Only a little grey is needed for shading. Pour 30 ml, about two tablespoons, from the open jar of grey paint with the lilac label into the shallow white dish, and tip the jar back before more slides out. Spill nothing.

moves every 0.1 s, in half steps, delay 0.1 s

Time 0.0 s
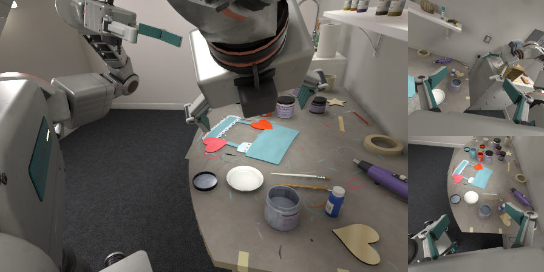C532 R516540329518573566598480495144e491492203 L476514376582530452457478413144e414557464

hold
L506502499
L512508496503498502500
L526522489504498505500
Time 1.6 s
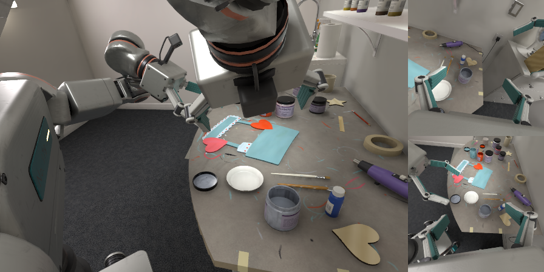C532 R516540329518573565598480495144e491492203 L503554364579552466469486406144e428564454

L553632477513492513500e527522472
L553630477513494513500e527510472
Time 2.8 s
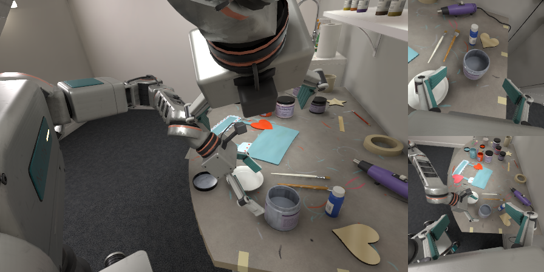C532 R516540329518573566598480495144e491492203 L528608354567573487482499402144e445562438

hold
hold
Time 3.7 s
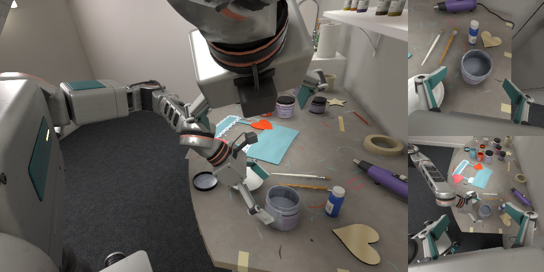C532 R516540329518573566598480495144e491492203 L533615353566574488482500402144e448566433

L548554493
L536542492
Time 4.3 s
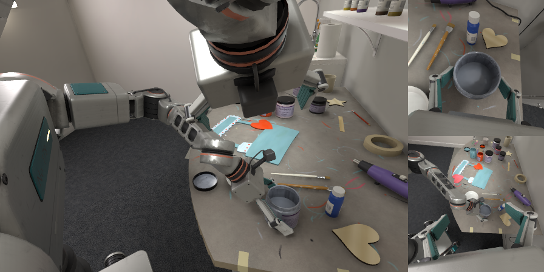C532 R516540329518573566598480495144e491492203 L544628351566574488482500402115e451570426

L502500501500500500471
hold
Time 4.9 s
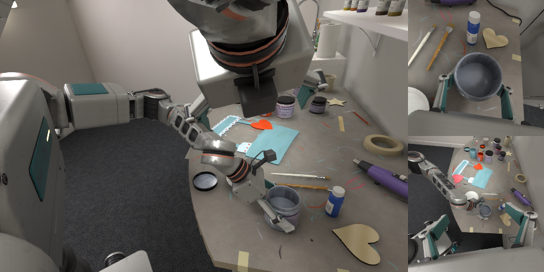C532 R516540329518573566598480495144e491492203 L545628351566574488482500402088e451570426

hold
L500500500500500500496
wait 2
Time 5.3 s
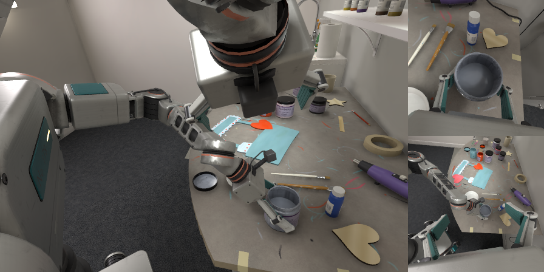C532 R516540329518573566598480495144e491492203 L545628351566574488482500402089e451570426

hold
hold
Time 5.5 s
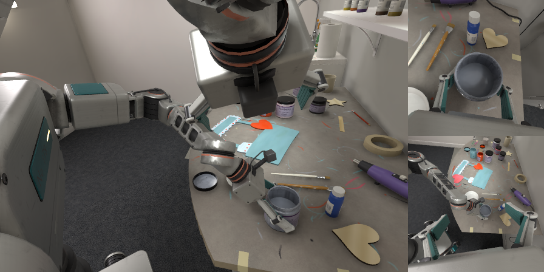C532 R516540329518573566598480495144e491492203 L545628351566574488482500402088e451570426

hold
L500492500
L498480503
L490460512500496500500
L480444523499494502500
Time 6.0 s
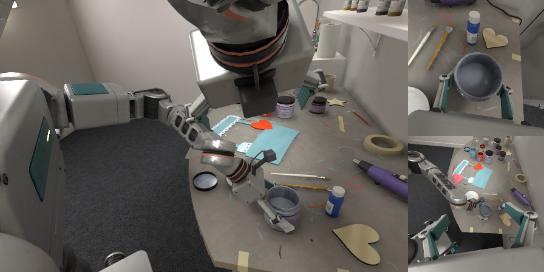C532 R516540329518573566598480495144e491492203 L545628351566574488482500402088e451570426

L467442536495490508500
L458450547486488517500
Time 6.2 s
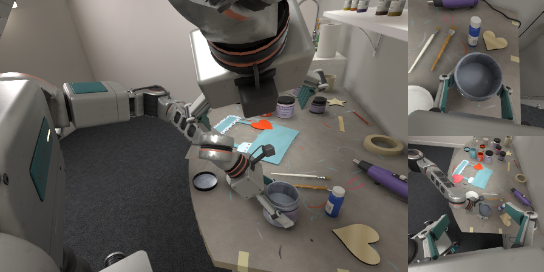C532 R516540329518573566598480495144e491492203 L544625352566574489483500401088e451567428

L453462551481486526500
L453472551477486533500
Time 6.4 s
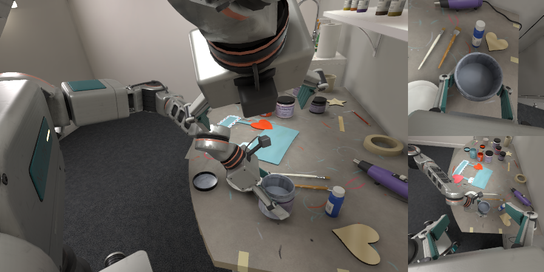C532 R516540329518573566598480495144e491492203 L540619356564576489487497401088e449564432

L452480548474488536500
L453486551474488536500
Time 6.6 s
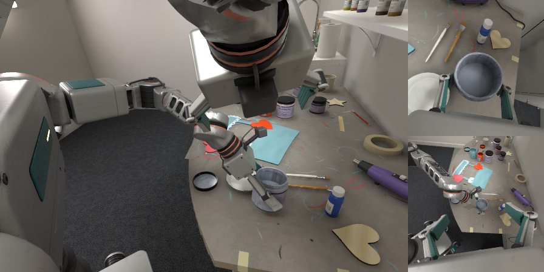C532 R516540329518573566598480495144e491492203 L537617360558580486491490401088e447563436

L450490551475488539500
L449492553475488539500
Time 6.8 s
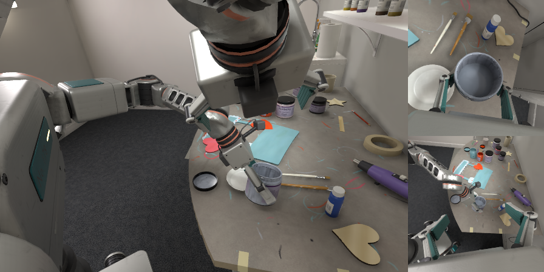C532 R516540329518573566598480495144e491492203 L533615364550585482496482402088e444562439

L450494551475490539500
L450496551475490539500
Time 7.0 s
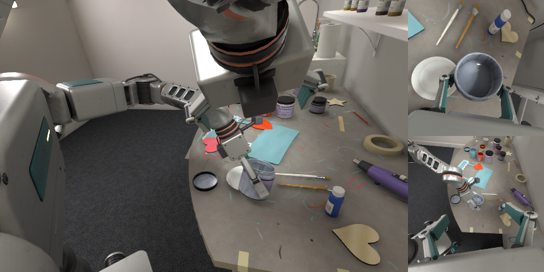C532 R516540329518573566598480495144e491492203 L529615369541588478502475403088e442562442

L451498550478490538500
L454500546478490538500
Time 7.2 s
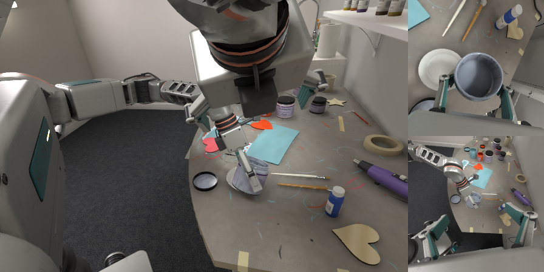C532 R516540329518573566598480495144e491492203 L525615373532591473507469405088e439562445

L461500539481492533500
L467500533483494530500
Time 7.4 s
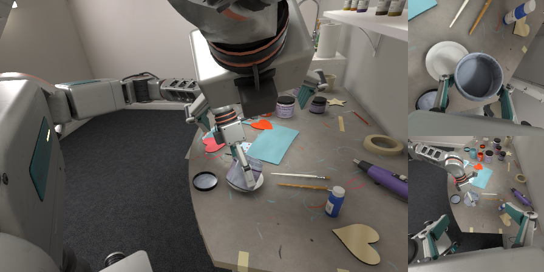C532 R516540329518573566598480495144e491492203 L521615377524592468514464408088e437562447

L474500526489496521500
L480500520493498515500
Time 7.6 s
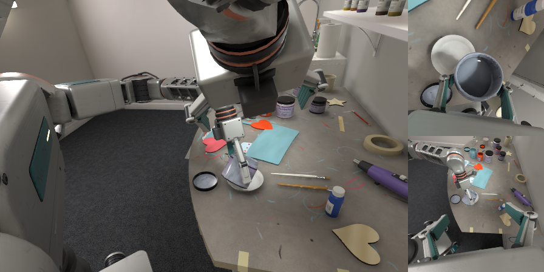C532 R516540329518573566598480495144e491492203 L518615380516592463519461410088e436562448

L487500513
hold
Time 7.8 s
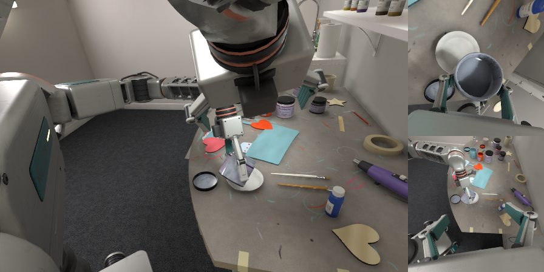C532 R516540329518573566598480495144e491492203 L516615382512591461522459411088e435562449

hold
hold
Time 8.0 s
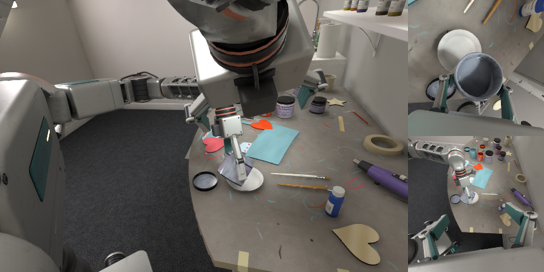C532 R516540329518573566598480495144e491492203 L515615382511591460522459412088e435562449

hold
hold
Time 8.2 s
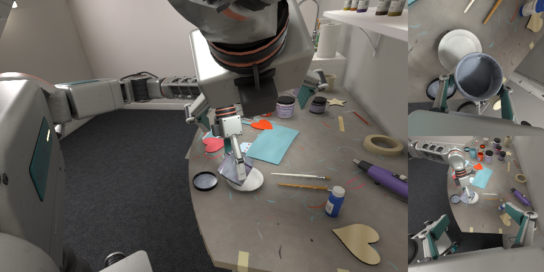C532 R516540329518573566598480495144e491492203 L515615382511591460522459411088e435562449

hold
hold
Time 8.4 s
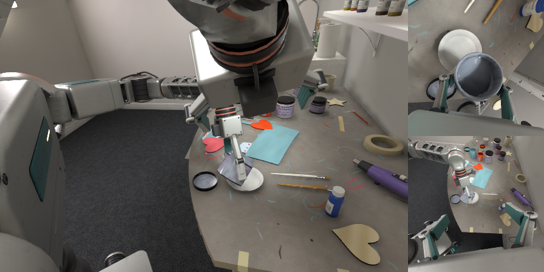C532 R516540329518573566598480495144e491492203 L515615383511591461522459411088e435562449

hold
hold
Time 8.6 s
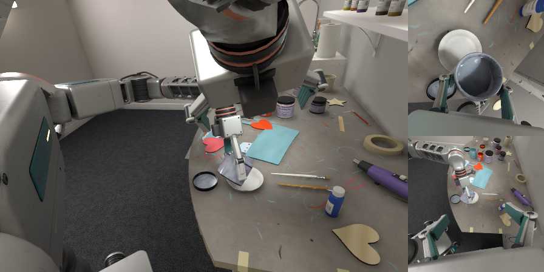C532 R516540329518573566598480495144e491492203 L515615383511591461522459411088e435562449

hold
hold
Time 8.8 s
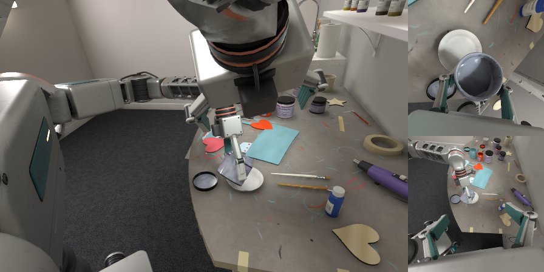C532 R516540329518573566598480495144e491492203 L515615383511591461522459411088e435562449

L500498500494500506500
L502498501489500514500
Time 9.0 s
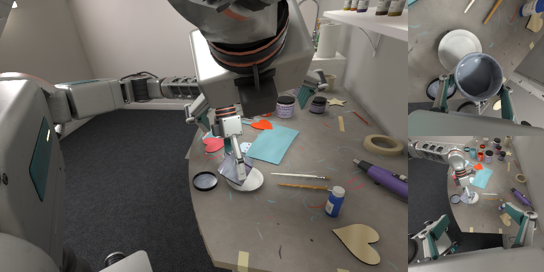C532 R516540329518573566598480495144e491492203 L515615383511591461522459411088e435562449

L503500502483500520500
L503500502481500521500
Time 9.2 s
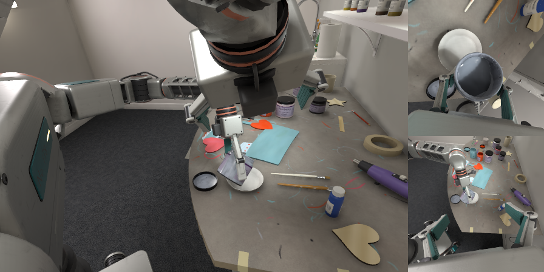C532 R516540329518573566598480495144e491492203 L515615383509591459523458412088e435562448

L502500504483500522500
L501500503485498519500
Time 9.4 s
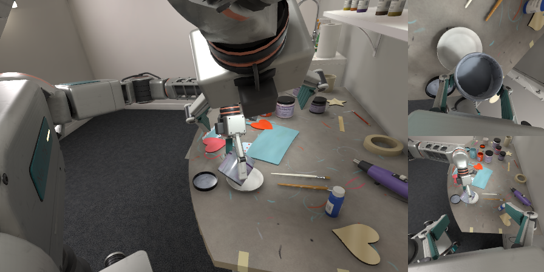C532 R516540329518573566598480495144e491492203 L516615383504589455525455414088e437563447

L502500501489500514500
L500500500491500511500
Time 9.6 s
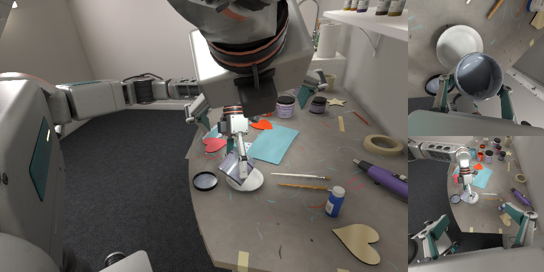C532 R516540329518573566598480495144e491492203 L516616383498587450528453417088e439563445

hold
L500500500497500505500
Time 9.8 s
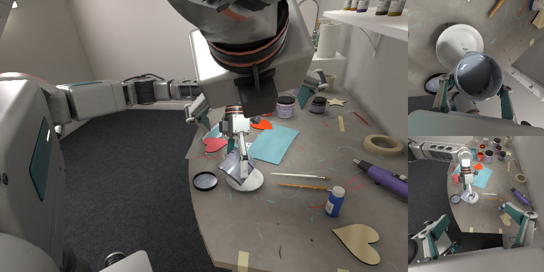C532 R516540329518573566598480495144e491492203 L516616383494585447531451418088e439563444

hold
hold
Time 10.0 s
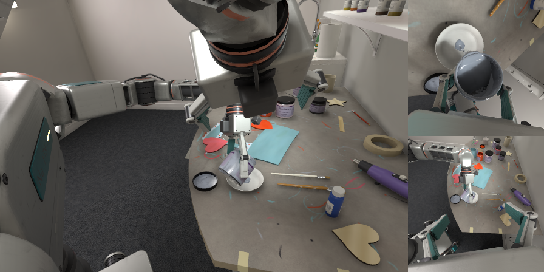C532 R516540329518573566598480495144e491492203 L516616383493584446531450419088e440563444

hold
hold
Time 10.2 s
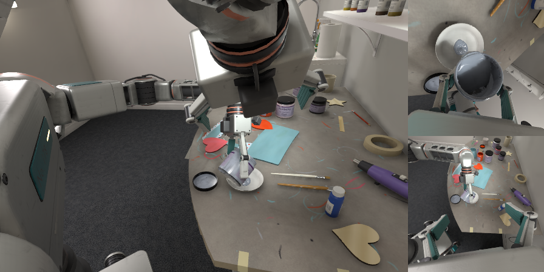C532 R516540329518573566598480495144e491492203 L516616383492584446532450419088e440563443

hold
hold
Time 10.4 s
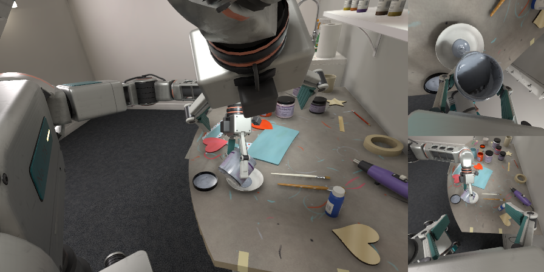C532 R516540329518573566598480495144e491492203 L516616383492584446532450419088e440563443

L499498502499500502500
hold
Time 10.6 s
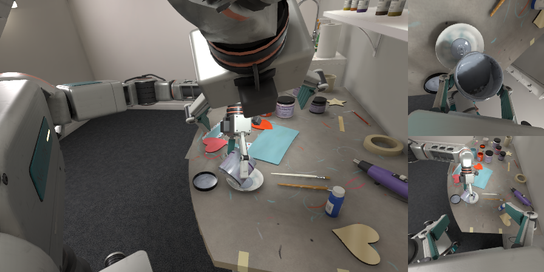C532 R516540329518573566598480495144e491492203 L516616383492584446532450419088e440563443

hold
L500498500499500502500
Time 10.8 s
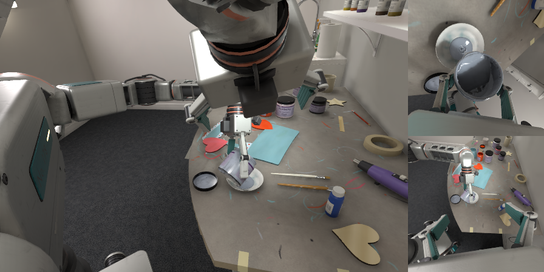C532 R516540329518573566598480495144e491492203 L516616383492583445532450419088e440563443

hold
hold
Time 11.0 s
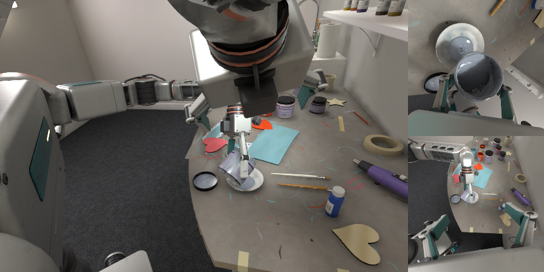C532 R516540329518573566598480495144e491492203 L516616383492583445532450419088e440563443

hold
hold
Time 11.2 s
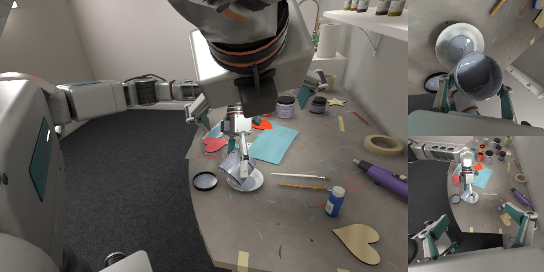C532 R516540329518573566598480495144e491492203 L516616383491583445532450420088e441563443

hold
hold
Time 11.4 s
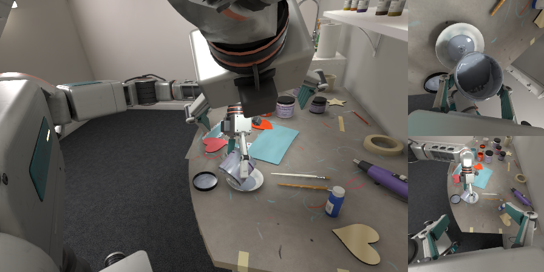C532 R516540329518573566598480495144e491492203 L516616383491583445532450420088e441563443

hold
hold
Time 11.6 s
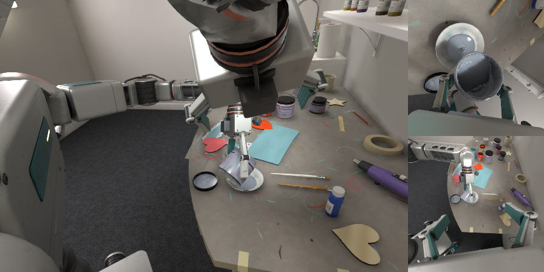C532 R516540329518573566598480495144e491492203 L516616383491583445532450420088e441563443

hold
L500498500501500498500
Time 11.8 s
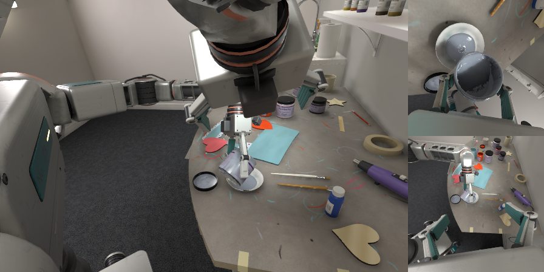C532 R516540329518573566598480495144e491492203 L516616383491583445532450420088e441563443

L500498500508500491500
L500496500515500481500
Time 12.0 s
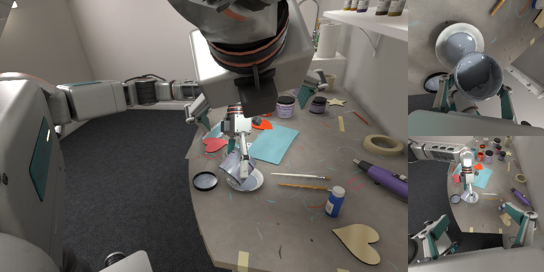C532 R516540329518573566598480495144e491492203 L516616383491583445532450420088e441563443

L500494500519500474500
L498492499520500473500
